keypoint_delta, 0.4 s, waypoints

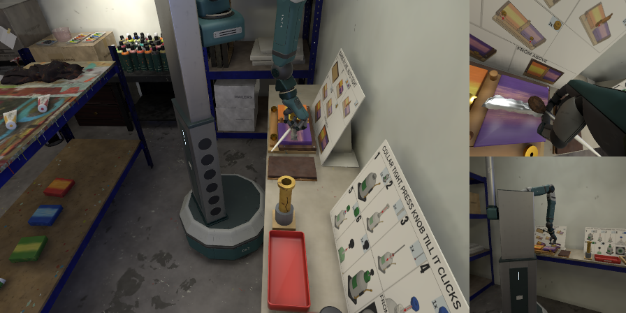R 183 647 937, -25 96 12, 76 27 -59, 0, tips 18 35 106, 19 55 108, 7 45 63. Base. Camera 735, -4 64 77, 100 6 0

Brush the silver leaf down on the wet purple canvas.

R500495504505503483499500490t501506497i501494497m500500500 B500500500
